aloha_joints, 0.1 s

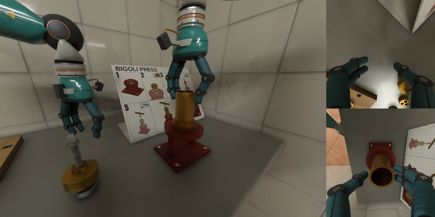R joints 107 47 -69 99 94 -95 39, 482 -62 177, 2 -1 -100, 80 60 1, 57, tips 0 -37 145, 12 36 147, -12 37 147. L joints 98 71 -82 110 -89 77 -47, 474 219 77, 1 0 -100, -32 -95 -1, 57, tips 0 38 146, 12 -36 147, -12 -36 147. Torso joints 429. Base. Head 0 17. Camera 196 0 229, 96 0 -30, 0 -100 0
[1.716, 1.236, -1.439, 1.918, -1.560, 1.338, -0.828, 0.45, 0.000, 0.038, 0.146, 0.012, -0.036, 0.147, -0.012, -0.036, 0.147, 1.863, 0.826, -1.196, 1.732, 1.642, -1.656, 0.675, 0.45, 0.000, -0.037, 0.145, 0.012, 0.036, 0.147, -0.012, 0.037, 0.147, 0.429, 0.000, 0.000, 0.000, 0.000, 0.301]

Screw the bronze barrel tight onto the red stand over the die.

[1.714, 1.234, -1.441, 1.916, -1.561, 1.337, -0.829, 0.46, 0.000, 0.038, 0.146, 0.012, -0.036, 0.147, -0.012, -0.037, 0.147, 1.841, 0.829, -1.172, 1.740, 1.624, -1.658, 0.181, 0.45, 0.000, -0.038, 0.145, 0.012, 0.036, 0.147, -0.012, 0.037, 0.147, 0.429, 0.000, 0.000, 0.000, 0.001, 0.301]
